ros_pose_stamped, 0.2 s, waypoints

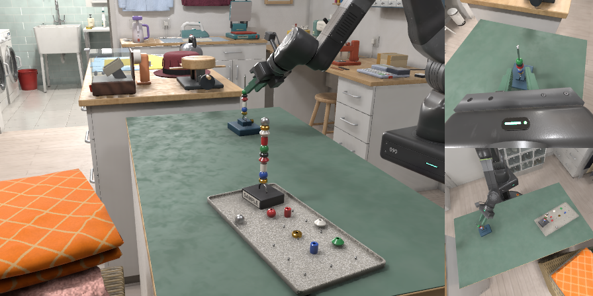R 476 -361 148, 16 -76 -63, -98 -20 0, 27. Base. Camera 1128 736 407, -42 -84 -34, -89 45 0
pose: {position: {x: 0.4758, y: -0.3612, z: 0.1476}, orientation: {x: 0.700, y: -0.571, z: 0.333, w: 0.271}}
gripper: {position: 0.0265}
base: {forward: 0.0000, left: 0.0000, turn_left: 0.000}

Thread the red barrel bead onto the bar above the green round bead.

pose: {position: {x: 0.4831, y: -0.3142, z: 0.1501}, orientation: {x: 0.698, y: -0.573, z: 0.332, w: 0.272}}
base: {forward: 0.0002, left: 0.0002, turn_left: 0.000}
